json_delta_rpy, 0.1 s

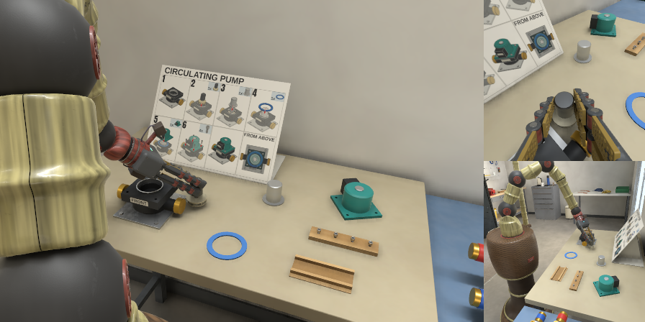R 554 315 72, 69 -36 -63, -47 -88 0, 33. Base. Camera -78 -266 618, 72 49 -49, 58 -81 4

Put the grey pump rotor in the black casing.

{"arm": {"position": {"x": -1.6, "y": 0.1, "z": 13.9}, "rotation": {"roll": 0.1, "pitch": -0.2, "yaw": 1.0}, "grip": 0.01}}
